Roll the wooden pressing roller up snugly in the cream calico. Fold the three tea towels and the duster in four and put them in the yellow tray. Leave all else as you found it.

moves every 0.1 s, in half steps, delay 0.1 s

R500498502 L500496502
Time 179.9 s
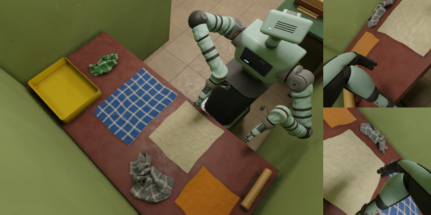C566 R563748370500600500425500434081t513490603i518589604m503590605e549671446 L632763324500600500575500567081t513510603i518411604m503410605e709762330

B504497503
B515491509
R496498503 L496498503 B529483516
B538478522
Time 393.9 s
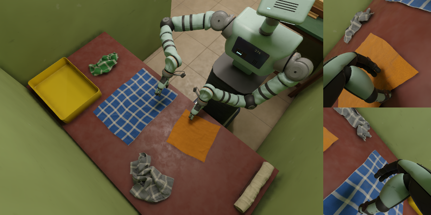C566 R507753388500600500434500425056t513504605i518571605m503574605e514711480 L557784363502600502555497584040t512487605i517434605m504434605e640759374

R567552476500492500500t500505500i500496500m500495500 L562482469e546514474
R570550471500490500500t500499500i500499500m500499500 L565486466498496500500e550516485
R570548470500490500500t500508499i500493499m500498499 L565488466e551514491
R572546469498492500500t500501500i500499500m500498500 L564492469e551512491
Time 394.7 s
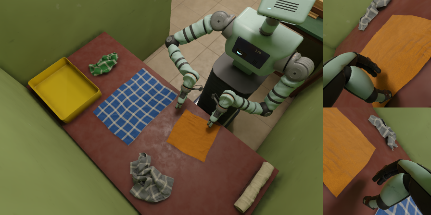C566 R538775374500600500445500417037t513515604i518564605m504565605e522732465 L584780349500600501552499585040t512487605i517434605m504434605e663764365

R567534466500492500500 L547514478e549496481
R549544477 L534522484
R526544487 L519526491
R510536496500498500500 L508528499
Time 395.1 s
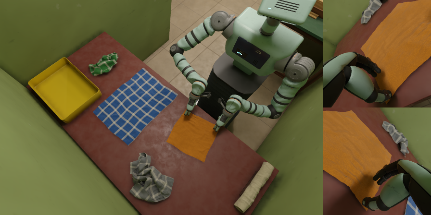C566 R550784368500600500448500414040t513513604i518566605m503566606e529740455 L593785344500600501552499585040t512487605i517434605m504434605e675764361

R502524502 L502522502
R500508502
hold
hold
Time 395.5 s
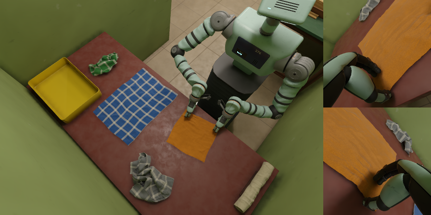C566 R551788367500600501449500414040t513513604i518566605m503566606e531742455 L593789344500600501552499586040t512487605i517434605m504434605e677763360

R500504502498500498500 L502504502498498500500
R500510502 L500510502
R500506502 L500506502
hold
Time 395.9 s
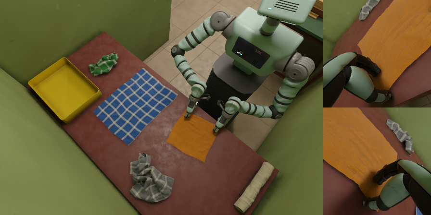C566 R551790367500600500449500414040t513513604i518566605m503566606e531742456 L593790344501600500551500586040t512487605i517434605m504434605e678764360

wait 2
R500500502 L502500502
R500502502 L500502502
R500504502 L500502502
R502504500 L502502502
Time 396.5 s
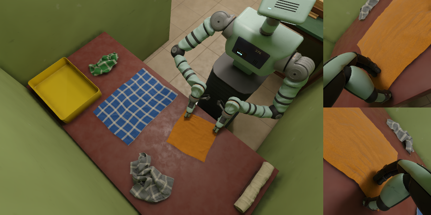C566 R551791367500600499449500414040t513513604i518566605m503566605e531743456 L593791344500600500551500586040t512487605i517434605m504434605e678763360

R502506502 L502504500m499500501
Li501500501
R500504502
hold
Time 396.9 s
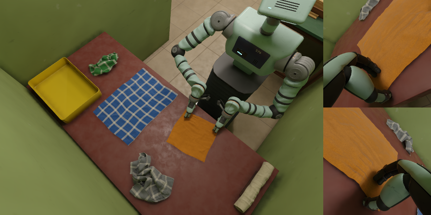C566 R551791367500600499449499414040t513514604i518566605m503566605e531743456 L593791344500600499551501586040t512487605i517435605m504434605e678763360

hold
Rt500502500i500497500m500498500 Lt500497500i501503500m500503500
R500504500t500505500i500495500m500495500 L500502500t500495500i500506500m500505500
R500504498 L500502498t500495500
R500504498i500495500m500496500 L499502496t500495500i500506500m500505500
R500504498t500504500i500495500m500496500 Lt500495500i500506500m500505500
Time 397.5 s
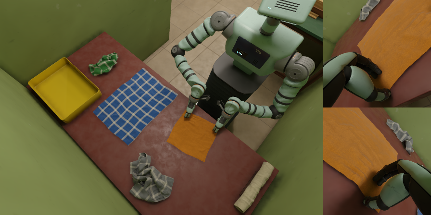C566 R550791367500600499449499414033t513516604i518562605m503562605e531743456 L593791344500600499551501586031t512483605i517439606m504439605e678763360

R500502498t500504500m500496500 L500504498t500495500i500507500m500505500
R500502498t500504500i500496500m500496500 L499504496t500495500i500507500m500505500
R498504498t500504500i500496500m500496500 L500502498t500495500i500507500m500505500
R497504496t500504500i500496500m500496500 L500504498t500495500i500507500m500505500
